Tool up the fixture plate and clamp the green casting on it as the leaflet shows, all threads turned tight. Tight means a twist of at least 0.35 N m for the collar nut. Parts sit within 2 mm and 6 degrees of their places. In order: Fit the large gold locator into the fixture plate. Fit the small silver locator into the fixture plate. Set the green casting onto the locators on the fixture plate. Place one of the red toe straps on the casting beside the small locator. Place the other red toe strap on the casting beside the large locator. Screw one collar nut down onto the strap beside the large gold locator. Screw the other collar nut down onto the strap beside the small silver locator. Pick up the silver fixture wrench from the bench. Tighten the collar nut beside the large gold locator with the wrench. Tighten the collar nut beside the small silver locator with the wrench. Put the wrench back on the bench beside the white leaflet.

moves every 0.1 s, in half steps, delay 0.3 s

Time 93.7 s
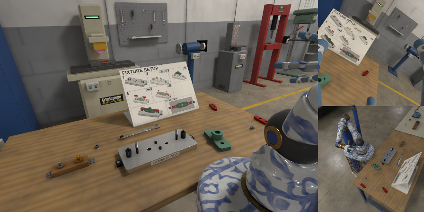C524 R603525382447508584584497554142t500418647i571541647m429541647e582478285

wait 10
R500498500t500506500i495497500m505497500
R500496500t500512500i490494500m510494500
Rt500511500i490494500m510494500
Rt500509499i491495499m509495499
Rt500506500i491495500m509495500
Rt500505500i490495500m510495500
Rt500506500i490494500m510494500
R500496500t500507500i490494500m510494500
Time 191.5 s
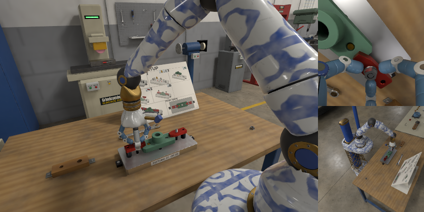C524 R475595378500600499436499423027t500478633i519511633m482510633e532480351

R500500500501390503500
R501500498501410503500
R501500498499438502500
R500500500500468500500
R502500501500488500500
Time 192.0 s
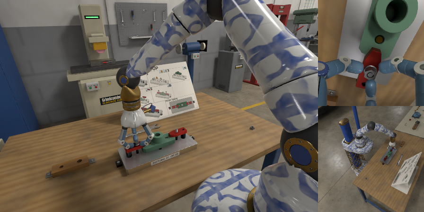C524 R475595378500600499534499406027t500478633i519511633m482510633e538484359

R500500500
R500500500
Rt500503500i497498500m502499500
Rt500505500i495497500m504498500
Rt500505500m504498500
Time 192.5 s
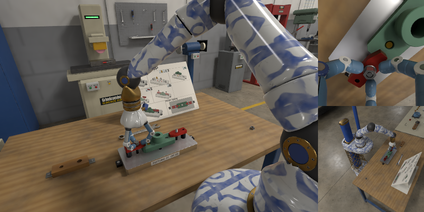C524 R475595378500600499561499420027t500478633i519511633m482510633e540486361

Rt500505500i495497500m504498500
Rt500499499i495497499m504498500
Ri497499499m504498500
Ri500500499m504497500
Rt500503499i496498498m503498498
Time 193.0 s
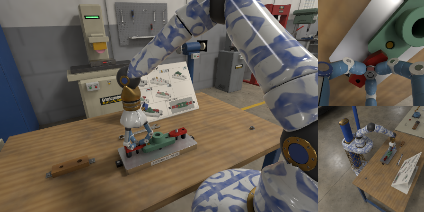C524 R475595378500600499560500420017t500483633i514508633m486508633e540486361

R500500500500504500500t500505498i494497496m505497496
R499500502500526500500t500505498i493496496
R499500502500554500500t500506497i492495495m506496495
R499500502501584498500m507495494
R499500502501606498500t500506497i491495494
R499500502501616498500t500507496i490495493m508494493
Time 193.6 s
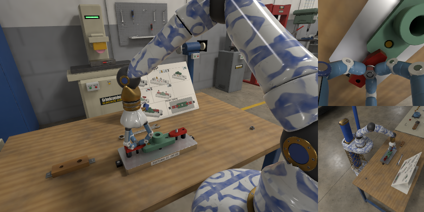C524 R475595378500600499554499416016t500482632i513508633m488507633e540485360

R499500502501616498500m508493493
R502498501501616498500t500507496i488494492m509492492
R502498501501616498500m509491492
R502500501501616498500t500508495i487494491
R502500501501616498500i486494490m510491490
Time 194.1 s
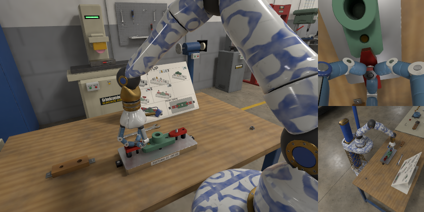C524 R475595378500600500466500406015t500483632i513507633m488509633e534481354

R502498501501616498500t500509494m511490490
R504498502501616498500t500510494i485493489
R504498502501616498500t500510493i484493488m512489489
R504498500501616498500
R504500500501616498500
